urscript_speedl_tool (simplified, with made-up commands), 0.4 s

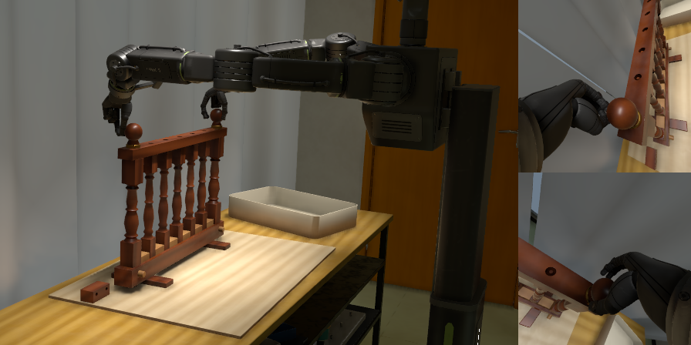R -129 241 2170, 1 100 0, -88 1 47, 49, tips 12 8 105, 20 70 105, 5 70 105, -8 33 55, -18 33 50. L -332 242 1718, 0 100 -2, 39 -2 -92, 0, tips 11 -35 100, 18 -42 103, 5 -43 103, -8 -34 49, -18 -34 44. Base. Camera 658, 1 19 98, 100 -4 0

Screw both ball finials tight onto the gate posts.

right: speedl(in_tool([0.002, 0.001, 0.000, 0.00, 0.00, 0.00]), a=5)
right: rq_move(101)
right: set_thumb([0.000, 0.000, 0.000])
right: set_index([0.000, 0.000, 0.000])
right: set_middle([0.000, 0.000, 0.000])
right: set_ring([0.000, 0.000, 0.000])
right: set_little([0.000, 0.000, 0.000])
left: speedl(in_tool([0.010, 0.005, -0.010, -0.02, 0.04, -1.54]), a=5)
left: rq_move(81)
left: set_thumb([0.001, 0.065, 0.002])
left: set_index([0.001, -0.043, 0.002])
left: set_middle([-0.001, -0.046, 0.005])
left: set_ring([0.000, 0.000, 0.010])
left: set_little([-0.002, 0.000, 0.006])
set_base([0.000, 0.000, 0.000])
